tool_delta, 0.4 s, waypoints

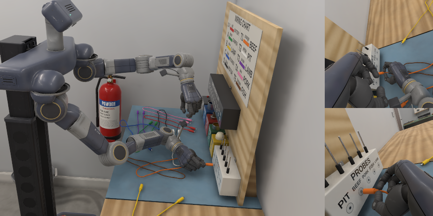R 232 739 1060, 87 44 -22, -11 -26 -96, 0, tips 17 37 106, 19 53 109, 7 45 63, -10 43 56, -22 41 51. L 139 554 1154, -1 100 3, -37 -3 93, 10, tips 18 -29 106, 18 -64 108, 6 -43 74, -10 -40 66, -21 -39 60. Base. Camera 786, 3 41 91, 100 -7 0

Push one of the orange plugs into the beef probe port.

R503500504500500500501t503519488i504482487r500500500l500500500 L500500500500500500501t500500500i500500499m499500500r500500500l500500500 B500500500
